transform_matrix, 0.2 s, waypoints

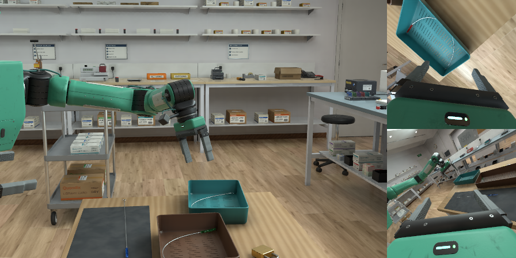R 655 -171 1002, 13 99 -7, 93 -14 -34, 110. L 719 383 930, 29 7 -95, -92 30 -25, 110. Camera 1530 -668 1265, -61 77 -18, 78 62 0
right matrix: 0.347 0.929 0.127 0.655 0.023 -0.143 0.989 -0.171 0.937 -0.341 -0.071 1.002; gripper: 0.110
left matrix: -0.270 -0.918 0.290 0.719 -0.950 0.303 0.074 0.383 -0.156 -0.255 -0.954 0.930; gripper: 0.110

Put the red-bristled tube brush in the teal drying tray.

right matrix: 0.346 0.929 0.127 0.655 0.022 -0.143 0.989 -0.171 0.938 -0.340 -0.071 1.002
left matrix: -0.246 -0.874 0.419 0.704 -0.945 0.312 0.096 0.380 -0.215 -0.372 -0.903 0.943
